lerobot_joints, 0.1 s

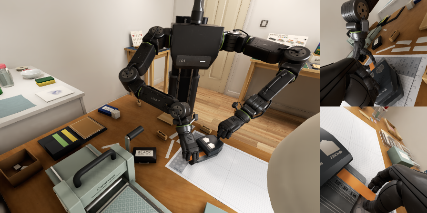R joints 56 28 -77 85 36 -54 42, 580 -58 17, 0 -1 -100, 93 38 0, 22, tips 13 22 105, 20 57 106, 6 57 106, -8 34 55, -18 33 50. L joints 85 45 -118 100 104 -13 -28, 499 85 57, 8 -18 -98, -40 90 -20, 0, tips 18 -37 68, 14 -43 105, 5 -37 63, -9 -34 56, -19 -32 50. Torso joints 687. Base. Camera 999 -198 520, -85 2 -53, 0 100 4
{"right_j1.pos": 55.5, "right_j2.pos": 27.7, "right_j3.pos": -76.7, "right_j4.pos": 85.0, "right_j5.pos": 35.9, "right_j6.pos": -54.1, "right_j7.pos": 42.2, "right_grip.pos": 28, "right_thumb_x.pos": 12.8, "right_thumb_y.pos": 21.6, "right_thumb_z.pos": 104.9, "right_index_x.pos": 19.7, "right_index_y.pos": 56.7, "right_index_z.pos": 105.6, "right_middle_x.pos": 5.8, "right_middle_y.pos": 56.7, "right_middle_z.pos": 105.7, "right_ring_x.pos": -8.2, "right_ring_y.pos": 34.2, "right_ring_z.pos": 54.9, "right_little_x.pos": -18.2, "right_little_y.pos": 32.8, "right_little_z.pos": 49.9, "left_j1.pos": 84.8, "left_j2.pos": 45.0, "left_j3.pos": -117.6, "left_j4.pos": 100.4, "left_j5.pos": 104.0, "left_j6.pos": -13.1, "left_j7.pos": -28.4, "left_grip.pos": 0, "left_thumb_x.pos": 18.0, "left_thumb_y.pos": -37.2, "left_thumb_z.pos": 67.5, "left_index_x.pos": 14.0, "left_index_y.pos": -42.8, "left_index_z.pos": 105.4, "left_middle_x.pos": 5.2, "left_middle_y.pos": -36.7, "left_middle_z.pos": 62.7, "left_ring_x.pos": -8.7, "left_ring_y.pos": -34.0, "left_ring_z.pos": 55.5, "left_little_x.pos": -18.8, "left_little_y.pos": -32.5, "left_little_z.pos": 50.1, "t1.pos": 687.0, "forward.pos": 0.0, "left.pos": 0.0, "turn_left.pos": 0.0}

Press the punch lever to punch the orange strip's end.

{"right_j1.pos": 55.5, "right_j2.pos": 27.7, "right_j3.pos": -76.7, "right_j4.pos": 85.1, "right_j5.pos": 35.9, "right_j6.pos": -54.2, "right_j7.pos": 42.2, "right_grip.pos": 20, "right_thumb_x.pos": 12.8, "right_thumb_y.pos": 25.6, "right_thumb_z.pos": 104.9, "right_index_x.pos": 19.8, "right_index_y.pos": 53.7, "right_index_z.pos": 105.6, "right_middle_x.pos": 5.8, "right_middle_y.pos": 53.7, "right_middle_z.pos": 105.7, "right_ring_x.pos": -8.2, "right_ring_y.pos": 34.3, "right_ring_z.pos": 54.9, "right_little_x.pos": -18.1, "right_little_y.pos": 32.8, "right_little_z.pos": 49.3, "left_j1.pos": 88.5, "left_j2.pos": 45.5, "left_j3.pos": -118.4, "left_j4.pos": 102.6, "left_j5.pos": 102.4, "left_j6.pos": -14.5, "left_j7.pos": -24.5, "left_grip.pos": 0, "left_thumb_x.pos": 18.0, "left_thumb_y.pos": -37.3, "left_thumb_z.pos": 67.5, "left_index_x.pos": 14.7, "left_index_y.pos": -42.0, "left_index_z.pos": 105.2, "left_middle_x.pos": 4.9, "left_middle_y.pos": -36.6, "left_middle_z.pos": 63.1, "left_ring_x.pos": -8.6, "left_ring_y.pos": -34.1, "left_ring_z.pos": 55.4, "left_little_x.pos": -19.1, "left_little_y.pos": -32.5, "left_little_z.pos": 50.6, "t1.pos": 686.8, "forward.pos": 0.1, "left.pos": 0.1, "turn_left.pos": 0.0}
